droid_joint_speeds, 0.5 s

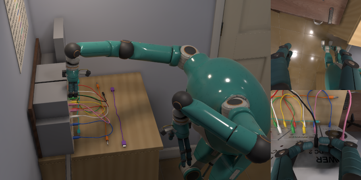R joints 119 45 -61 44 82 -104 -59, 682 -213 238, 11 -1 -99, 10 100 0, 12, tips 0 -15 128, 12 14 130, -12 14 130. L joints 111 101 -55 123 -60 105 -35, 366 311 261, 0 0 -100, 0 -100 0, 126, tips 0 75 145, 12 -74 147, -12 -74 147. Torso joints 402. Base. Camera 847 1272 1305, -25 -77 -58, -95 31 -1

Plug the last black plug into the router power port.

[-0.20, 0.80, -0.02, 1.31, 0.37, -0.03, 1.26, 0.81, 0.000, -0.008, 0.002, 0.000, 0.010, 0.002, 0.000, 0.010, 0.000, -0.01, 0.00, -0.01, 0.00, -0.01, -0.01, 0.00, 0.00, 0.000, 0.000, 0.000, 0.000, 0.000, 0.000, 0.000, 0.000, 0.000, 0.003, -0.001, 0.000, -0.001]
